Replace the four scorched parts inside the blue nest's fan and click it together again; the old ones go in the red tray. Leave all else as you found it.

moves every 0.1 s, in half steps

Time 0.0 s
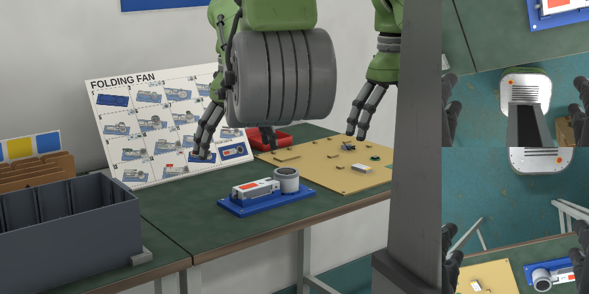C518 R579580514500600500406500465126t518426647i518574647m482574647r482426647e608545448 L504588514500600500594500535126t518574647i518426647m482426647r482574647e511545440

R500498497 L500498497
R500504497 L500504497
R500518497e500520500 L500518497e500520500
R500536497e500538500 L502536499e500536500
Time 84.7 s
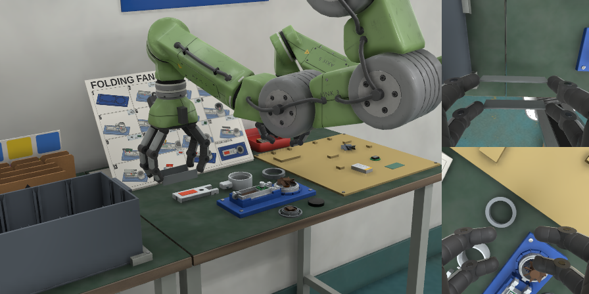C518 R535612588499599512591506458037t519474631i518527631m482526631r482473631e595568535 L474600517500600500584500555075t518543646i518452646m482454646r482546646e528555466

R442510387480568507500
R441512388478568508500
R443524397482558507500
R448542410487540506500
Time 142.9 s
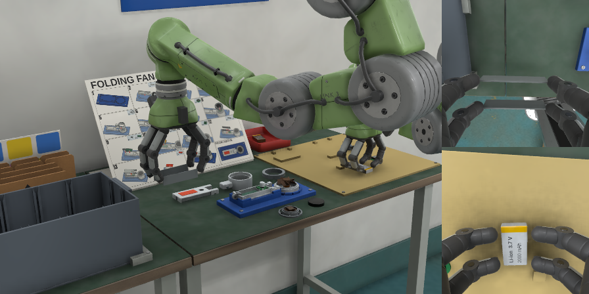C518 R589634602500600500421500439033t518475631i518524631m482525631r482475630e612587529 L474600517500600500584500555075t518543646i518452646m482454646r482546646e528556466

Rt500506500i500494500m500494500r500505500
Rt500511500i500489500m500489500r500511500
Rt500501499i500498499m500498499r500502499
Rt500501499i500496498m500496498r500504498
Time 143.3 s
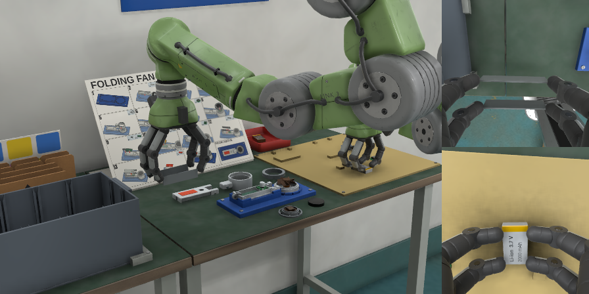C518 R589634602500600500421500439023t518480630i518519631m482519630r482481630e612587529 L474600517500600500584500555075t518543646i518452646m482454646r482546646e528556466

Rt500501498i500496497
Rt500503499i500495498m500495498r500505498
Rt500503499i500495498
Rt500504499i500494498m500494498r500506498
Rt500504498i500493497r500507497
Rt500505498m500493497
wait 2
R502480499
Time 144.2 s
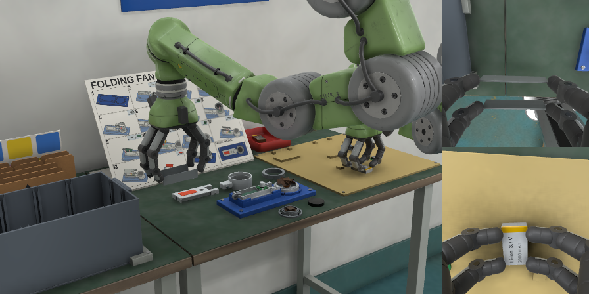C518 R589634602500600500421500439022t518481630i518518630m482519630r482481630e612587529 L474600517500600500584500555075t518543646i518452646m482454646r482546646e528556466

R499458496500498500500
R486438493500490500500
R467432486503478500500
R437444477505458503500
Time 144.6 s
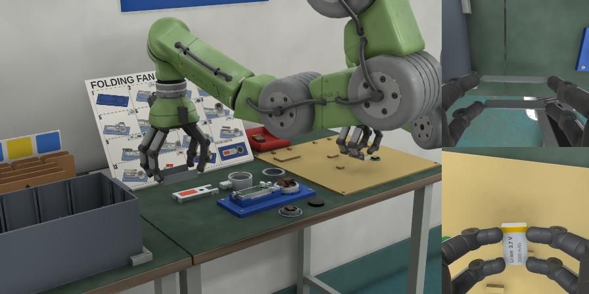C518 R586623600500600501426501433022t518481630i518518630m482519630r482481630e611584531 L474600517500600500584500555075t518543646i518452646m482454646r482546646e528556466

R412466466507442505500
R400478464508432506500
R398480462508430506500
R400480458508430506500
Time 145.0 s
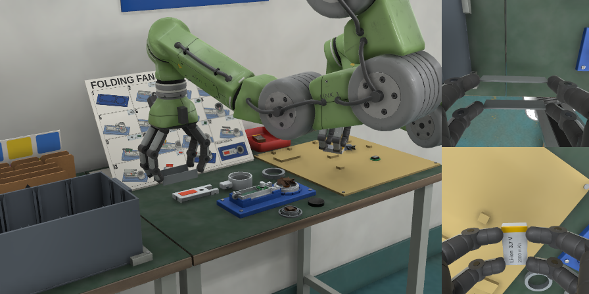C518 R568618595496600505457503410022t518481630i518518630m482519630r482481630e608583530 L474600517500600500584500555075t518543646i518452646m482454646r482546646e528556466

R403480453508432509500
R408480449505432512500
R413478442502430512500
R415478438502430512500
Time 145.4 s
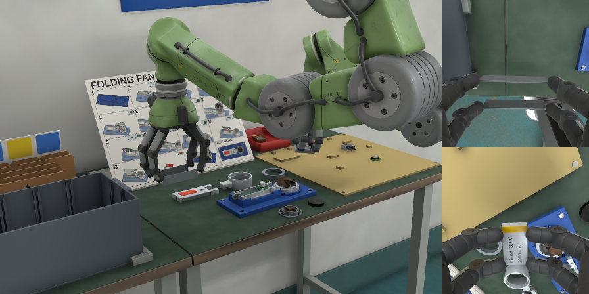C518 R546614583486599505511506401022t518481630i518518630m482519630r482481630e605582530 L474600517500600500584500555075t518543646i518452646m482454646r482546646e528556466

R413482437502432512500
R414490434503444510500
R414496428502460509500
R416508419499478506500
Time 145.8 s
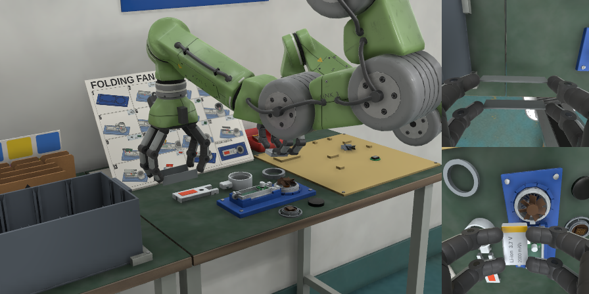C518 R528611569480598500549510413022t518481630i518518630m482519630r482481630e599581530 L474600517500600500584500555075t518543646i518452646m482454646r482546646e528556466

R420518416
R434534427
R451546444
R474548469
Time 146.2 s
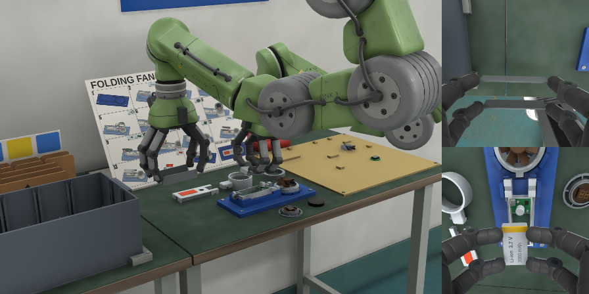C518 R513618554479598499552510415022t518481630i518518630m482519630r482481630e594583528 L474600517500600500584500555075t518543646i518452646m482454646r482546646e528556466

R492542491
R504526502
hold
R503500500
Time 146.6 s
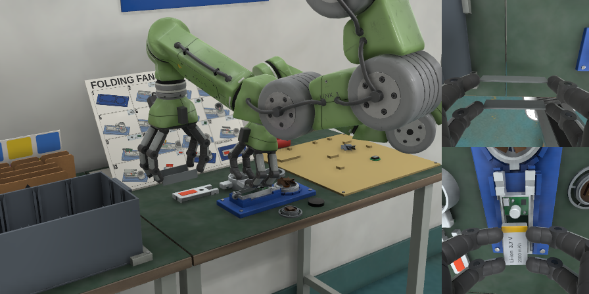C518 R512624553478598499552510415022t518481630i518518630m482519630r482481630e595584527 L474600517500600500584500555075t518543646i518452646m482454646r482546646e528556466

hold
hold
R503502500
R504508499
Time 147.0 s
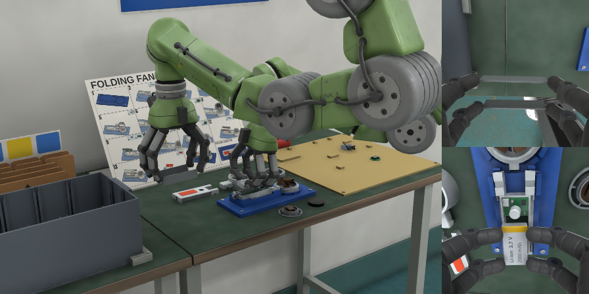C518 R512624553478598499552510415022t518481630i518518630m482519630r482481630e595584527 L474600517501600500584500555075t518543646i518452646m482454646r482546646e528556466

R504508499
R502506499
R502502499
hold
R503498497
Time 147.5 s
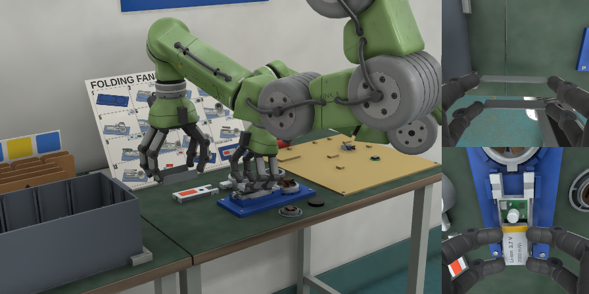C518 R513626553478598499552510415022t518481630i518518630m482519630r482481630e596585527 L474600517500600500584500555075t518543646i518452646m482454646r482546646e528556466

hold
R502500499
R502502499
R503504500
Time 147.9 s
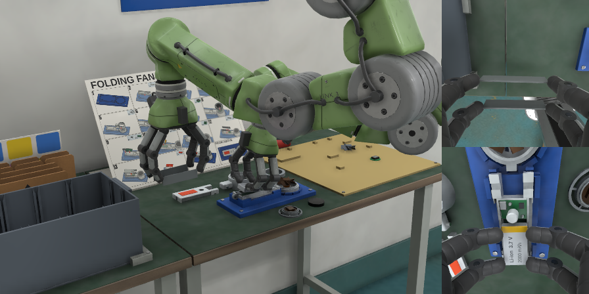C518 R513626553478598499552510415022t518481630i518518630m482519630r482481630e596585527 L474600517500600500584500555075t518543646i518452646m482454646r482546646e528556466

R503504500
R504502502499498498500
R505502503497498497500
R504502502498500491500
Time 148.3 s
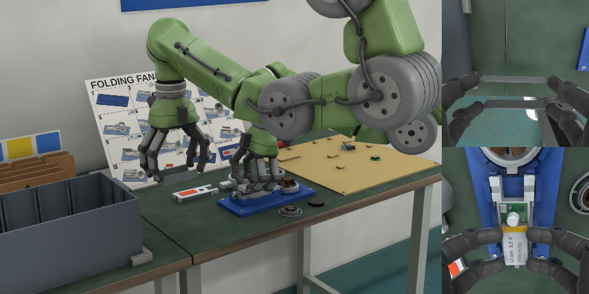C518 R513627553479598497553509415022t518481630i518518630m482519630r482481630e596585527 L474600517500600500584500555075t518543646i518452646m482454646r482546646e528556466

R500504500498500486500
R497504500502498483500
R499502498502498483500
R499502498502500483500
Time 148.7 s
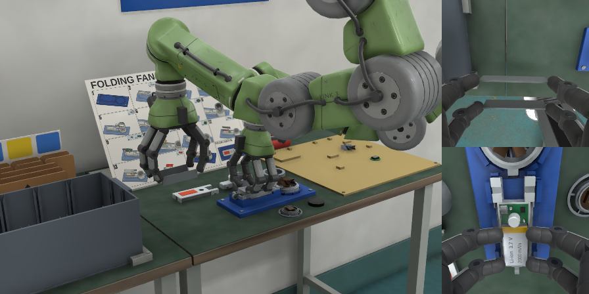C518 R513628554489599498554504416022t518481630i518518630m482519630r482481630e590582529 L474600517500600500584500555075t518543646i518452646m482454646r482546646e528556466

R499502498503500485500
R499502498504500489500
R499500498504500492500
hold
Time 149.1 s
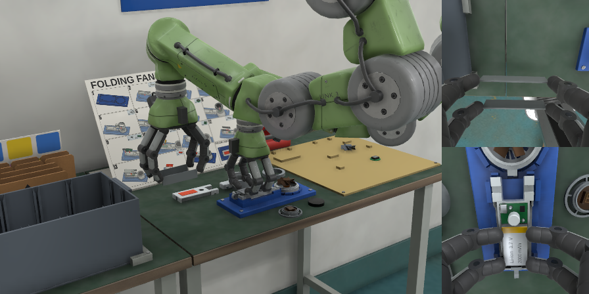C518 R513629553500600499554500416022t518481630i518518630m482519630r482481630e585580530 L474600517500600500584500555075t518543646i518452646m482454646r482546646e528556466

hold
R502504499
R502508499
R502510499
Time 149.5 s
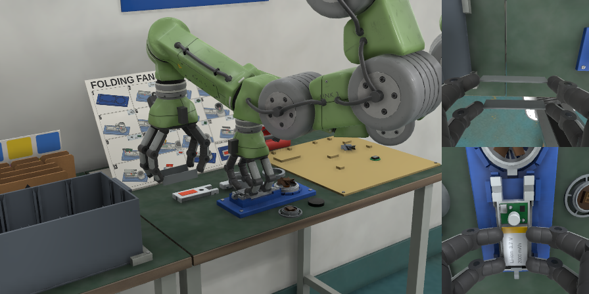C518 R513629553500600500554500416022t518481630i518519630m482519630r482481630e585580530 L474600517500600500584500555075t518543646i518452646m482454646r482546646e528556466

R502512499
R504512499
hold
hold
R504506499t500502499i500496499m500496499r500504499
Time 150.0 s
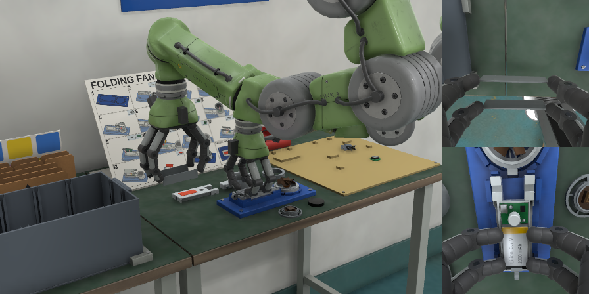C518 R512629553500600500554500416022t518481630i518519629m482519629r482481629e585580530 L474600517500600500584500555075t518543646i518452646m482454646r482546646e528556466

R504498499t500500501i500499500m500499500r500500501
R504492499t500499500i500501500m500501500r500499500
R502486499t500498500i500502500m500502500r500498500
R502488499t500497500i500503500m500503500r500497500
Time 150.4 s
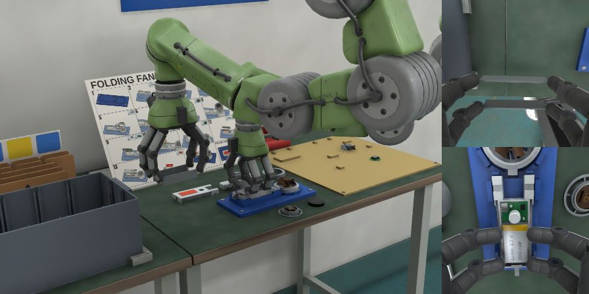C518 R512628553500600500554500416023t518480630i518519630m482519630r482480630e584580530 L474600517501600500584500555075t518543646i518452646m482454646r482546646e528556466

Rt500497500i500504500m500504500r500497500
Ri500503501m500503501r500497501
Rt500498501
Ri500502501
Ri500501500m500501500
R503498500
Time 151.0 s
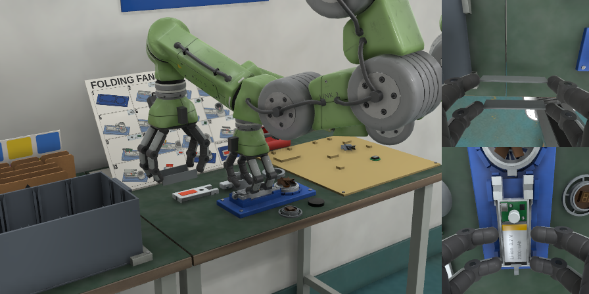C518 R513627553500600500554500416032t518476631i518524630m482524630r482477631e584580530 L474600517501600500584500555075t518543646i518452646m482454646r482546646e528556466

hold
R503498500
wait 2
R503478500t500502500i500498500m500498500r500501500
R508456506500496500500t500509496i500488495m500488495r500512495
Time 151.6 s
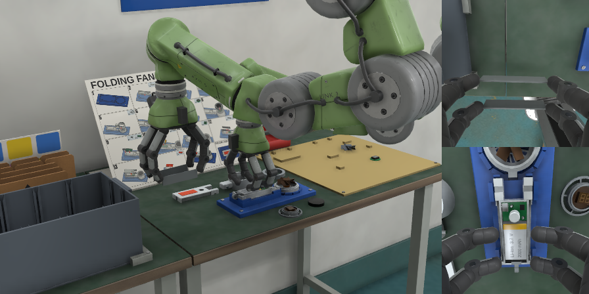C518 R513624554500600500554500416030t518477631i518523630m482523630r482477631e584580530 L474600517501600500584500555075t518543646i518452646m482454646r482546646e528556466

R531446531500476500500t500503500i500498500m500498500r500502500
R559450558500454500500t500505498i500493497m500493497r500508497 L506500501
R579460580500440500500t500513493i500481489m500481489r500519489 L520502509
R588470590500432500500t500500499i500497500m500497500r500503500 L539508522503502500500
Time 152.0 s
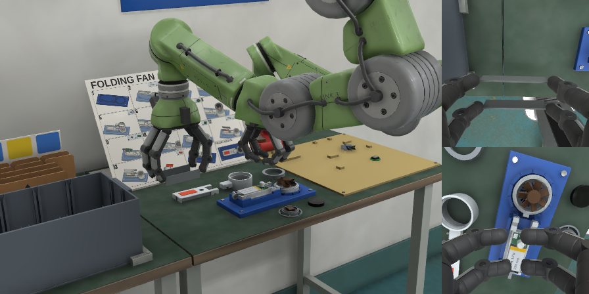C518 R525615566499600500579500439003t518489626i518508624m482508624r482492624e590576532 L476600518500600500584499554075t518543646i518452646m482454646r482546646e529556466

R594476594502428499500t500495503i500507504m500507504r500493504 L562514537504502499500
R592478592502428499500 L578518547505500496500
R587478589502432499500i500508504 L585520552505500496500
R581480581502438499500 L585522552505500496500
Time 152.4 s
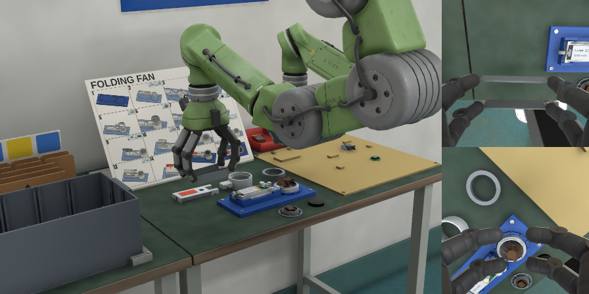C518 R543610585499600500599501484022t518480631i518519630m482519630r482482630e597571535 L492604528502600503584497554075t518543646i518452646m482454646r482546646e533560465

R563484562502452499500m500501501 L586522550506502495500
R543490542502466499500 L588520552506502495500
R522494520502482499500 L585522552506500495500
L582526551506500495500
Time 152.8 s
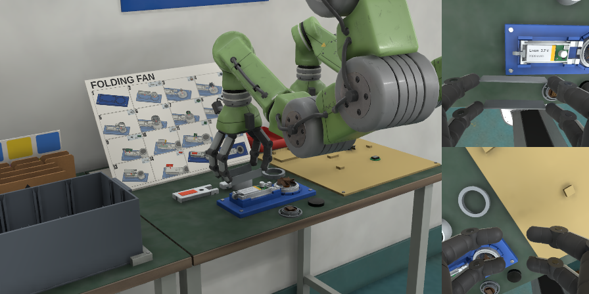C518 R551609593499600500600501505023t518480631i518519631m482520631r482481630e600568537 L510609540505600506584492553075t518543646i518452646m482454646r482546646e537565467

R502498499 L578536550
L567546546
L544548531
L523542515
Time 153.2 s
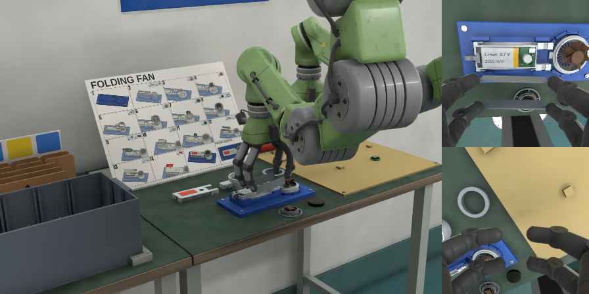C518 R551609593500600500600500505023t518480631i518519631m482520631r482481630e600568537 L522619548506600507584491553075t518543646i518452646m482454646r482546646e539570470

L507524505
hold
hold
hold
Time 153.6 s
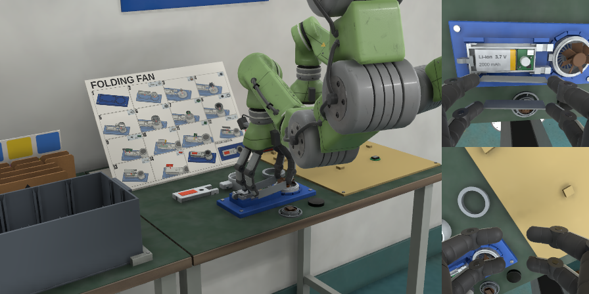C518 R551608593500600500600500505023t518480631i518519631m482520631r482481630e600568537 L522621548506600508584491553075t518543646i518452646m482454646r482546646e539571470

hold
hold
L500500497
R499498498
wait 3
L500502500497500497500
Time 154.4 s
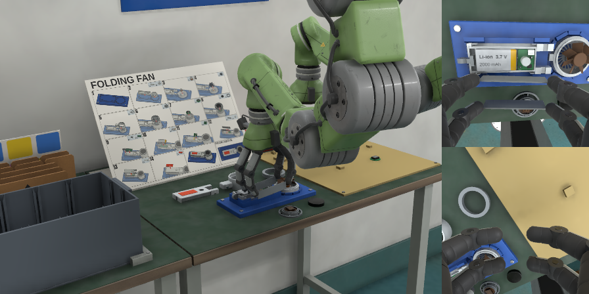C518 R551608593500600500600500505023t518480631i518519631m482520631r482481630e600568537 L522621548506599508584490553075t518543646i518452646m482454646r482546646e539571470

L501504502495500494500
R500500497 L500506503
L500506500
L498502501
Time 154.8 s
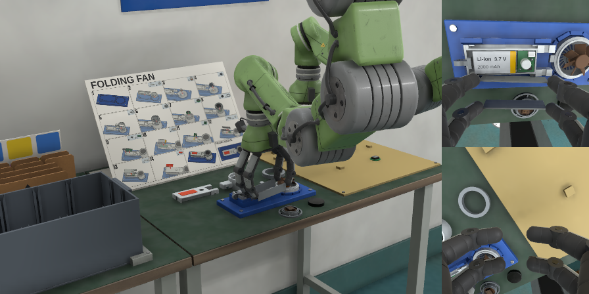C518 R551609593500600500600500505023t518480631i518519631m482520631r482481630e600568537 L522623549509599505584490553075t518543646i518452646m482454646r482546646e538571472

L498500501
L497498500
L495500497
L493498495
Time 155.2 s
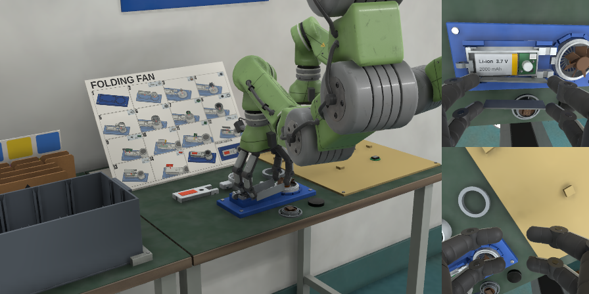C518 R551609593500600500600500505023t518480631i518519631m482520631r482481630e600568537 L521623549509599505584489553075t518543646i518452646m482454646r482546646e538571472

L494500492
L492498491
L491498492
hold
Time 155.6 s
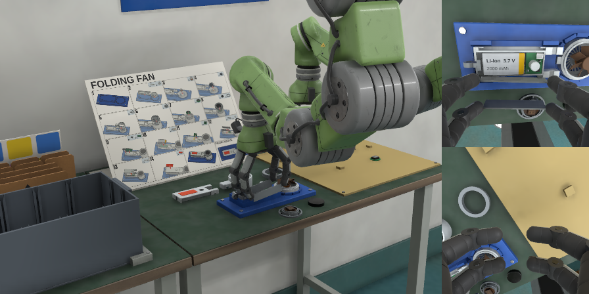C518 R551609593500600500600500505023t518480631i518519631m482520631r482481630e600568537 L519622548509599506584489553075t518543646i518452646m482454646r482546646e538571472

L500500497
hold
hold
hold
L497498497
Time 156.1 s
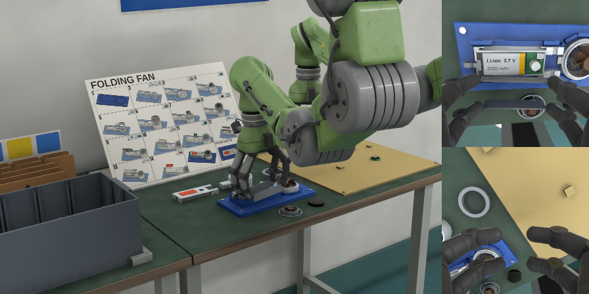C518 R551609593500600500600500505023t518480631i518519631m482520631r482481630e600568537 L519623548509599505584489553075t518543646i518452646m482454646r482546646e538571472

L496498495500498500500
hold
L500500497498498501500
L502502499498498504500
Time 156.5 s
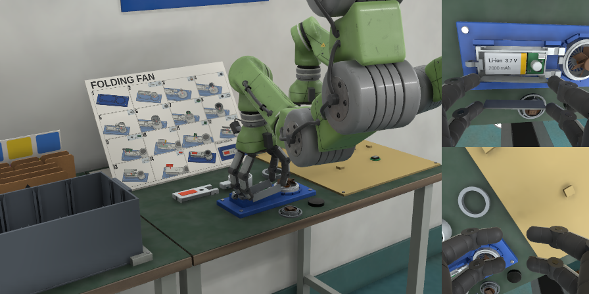C518 R551609593500600500600500504023t518480631i518519631m482520631r482481630e600568537 L519622547509599505584490554075t518544646i518452646m482454646r482546646e538571472

L502504499497498505500
L502504499494498508500
L503504500494500508500
L503504500492500506500
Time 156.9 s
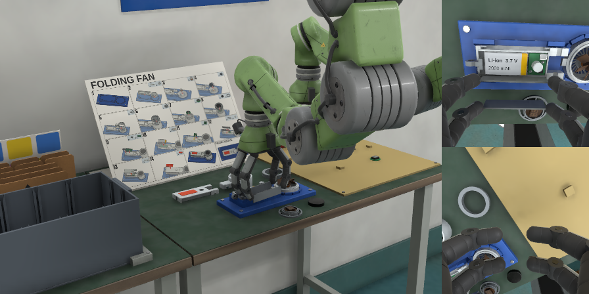C518 R551609593500600500600500504023t518480631i518519631m482520631r482481630e600568537 L519623548504600502583496555075t518544646i518452646m482454646r482546646e538570473

L503504500493502504500
L502504499
L502504499497500500500
hold
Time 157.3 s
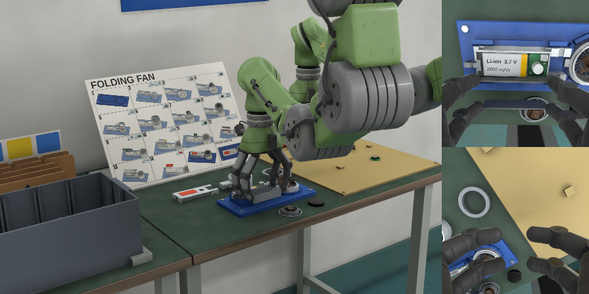C518 R551609593500600500600500505023t518480631i518519631m482520631r482481630e600568537 L520625548502600498584499555075t518543646i518452646m482454646r482546646e538570475

hold
hold
Lt500507500i500497500
Li500496500
Lt500507500i500496500
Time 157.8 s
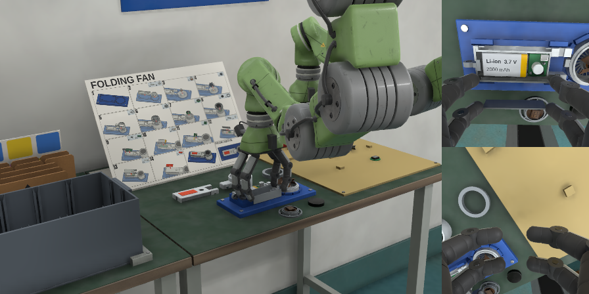C518 R551609593500600500600500505023t518480631i518519631m482520631r482481630e600568537 L520625548502600497584500555082t518548646i518450646m482454646r482546646e538570475

Li500499500
Lt500499500i500501500
hold
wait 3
L502494499
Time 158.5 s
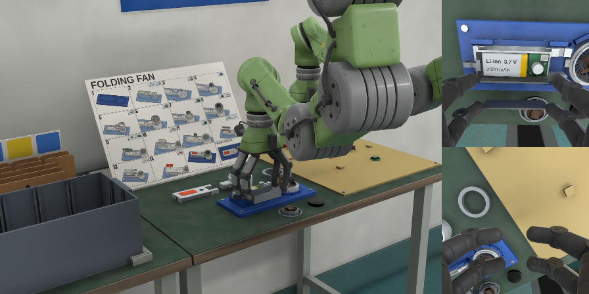C518 R551609593500600500600500505023t518480631i518519631m482520631r482481630e600568537 L520625548502600497584499555083t518549646i518450646m482454646r482546646e538570475

L502488499
L499474498
L497462503
L486466527502500496500
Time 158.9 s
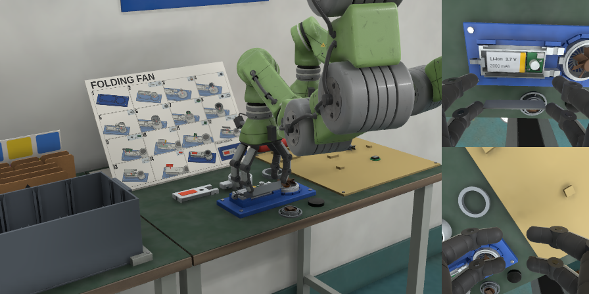C518 R551609593500600500600500505023t518480631i518519631m482520631r482481630e600568537 L519619549503600498584499555083t518549646i518450646m482454646r482546646e538568476

L474480550505500493500
L464492566506500492500
L465500568508500491500
L476512549506498492500
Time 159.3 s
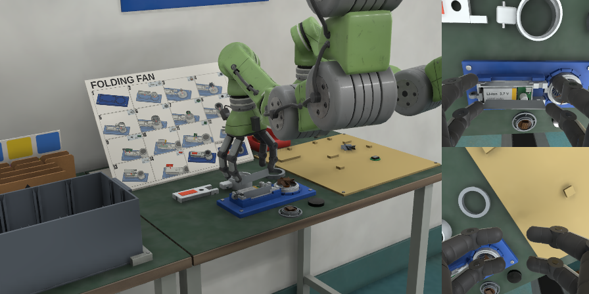C518 R551609593500600500600500505023t518480631i518519631m482520631r482481630e600568537 L512618562509600501583492555083t518549646i518450646m482454646r482546646e532564488

L488522523
R502496496 L497516505
L500504500
hold
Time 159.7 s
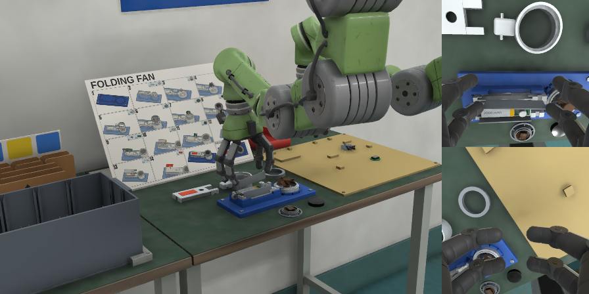C518 R551608593500600500600500504023t518480631i518519631m482520631r482481630e600568537 L512621564510599502583491555083t518549646i518450646m482454646r482546646e531565490

L500500497
hold
L499502498502500499500
L499506498503500497500
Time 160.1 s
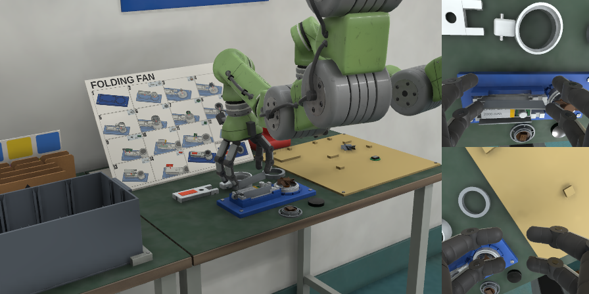C518 R551609593500600500600500504023t518480631i518519631m482520631r482481630e600568537 L511621564510599503583490555083t518549646i518450646m482454646r482546646e531565490

L499506498
L499506496
L501502494
L504502492
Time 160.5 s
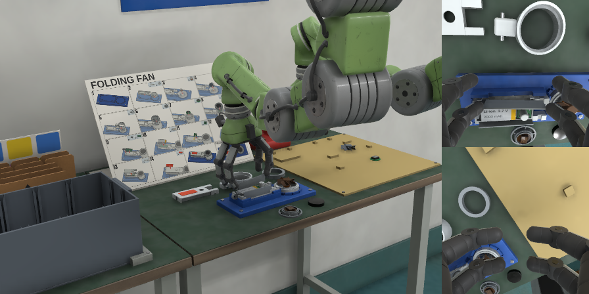C518 R551608593500600500600500504023t518480631i518519631m482520631r482481630e600568537 L511623564511599504583489555083t518549646i518450646m482454646r482546646e531566489

L502498493
L498498494
L493498495
L492500494
